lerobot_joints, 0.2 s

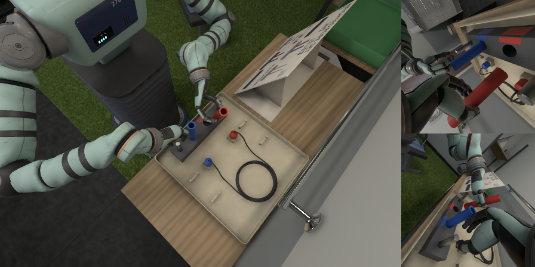R joints 56 59 -41 118 99 -71 5, 469 -109 862, 8 5 -100, 26 96 7, 25, tips 13 20 105, 20 58 105, 5 59 105. L joints 42 36 -46 129 19 -70 -17, 514 40 885, 95 11 -30, -8 99 12, 23, tips 13 -22 104, 20 -57 105, 6 -57 105. Torso joints 175. Base. Camera 669 -209 1469, -25 26 -93, 74 67 -1
{"right_j1.pos": 55.5, "right_j2.pos": 59.0, "right_j3.pos": -41.2, "right_j4.pos": 118.0, "right_j5.pos": 99.5, "right_j6.pos": -70.9, "right_j7.pos": 4.8, "right_grip.pos": 31, "right_thumb_x.pos": 12.5, "right_thumb_y.pos": 20.4, "right_thumb_z.pos": 104.8, "right_index_x.pos": 20.4, "right_index_y.pos": 58.0, "right_index_z.pos": 105.4, "right_middle_x.pos": 5.4, "right_middle_y.pos": 58.6, "right_middle_z.pos": 104.9, "left_j1.pos": 41.5, "left_j2.pos": 35.8, "left_j3.pos": -45.9, "left_j4.pos": 128.6, "left_j5.pos": 18.8, "left_j6.pos": -69.6, "left_j7.pos": -17.1, "left_grip.pos": 29, "left_thumb_x.pos": 12.6, "left_thumb_y.pos": -21.7, "left_thumb_z.pos": 104.2, "left_index_x.pos": 20.1, "left_index_y.pos": -57.4, "left_index_z.pos": 105.0, "left_middle_x.pos": 5.7, "left_middle_y.pos": -57.5, "left_middle_z.pos": 104.7, "t1.pos": 175.1, "forward.pos": 0.0, "left.pos": 0.0, "turn_left.pos": 0.0}

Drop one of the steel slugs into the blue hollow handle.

{"right_j1.pos": 55.8, "right_j2.pos": 58.7, "right_j3.pos": -41.9, "right_j4.pos": 115.7, "right_j5.pos": 102.6, "right_j6.pos": -71.4, "right_j7.pos": 4.3, "right_grip.pos": 31, "right_thumb_x.pos": 12.4, "right_thumb_y.pos": 20.4, "right_thumb_z.pos": 104.8, "right_index_x.pos": 20.4, "right_index_y.pos": 57.9, "right_index_z.pos": 105.4, "right_middle_x.pos": 5.5, "right_middle_y.pos": 59.1, "right_middle_z.pos": 104.9, "left_j1.pos": 33.8, "left_j2.pos": 37.1, "left_j3.pos": -48.5, "left_j4.pos": 130.7, "left_j5.pos": 0.3, "left_j6.pos": -56.5, "left_j7.pos": -18.6, "left_grip.pos": 10, "left_thumb_x.pos": 12.6, "left_thumb_y.pos": -29.1, "left_thumb_z.pos": 102.4, "left_index_x.pos": 19.1, "left_index_y.pos": -53.4, "left_index_z.pos": 104.3, "left_middle_x.pos": 5.4, "left_middle_y.pos": -53.5, "left_middle_z.pos": 104.2, "t1.pos": 175.1, "forward.pos": 0.0, "left.pos": -0.1, "turn_left.pos": 0.0}
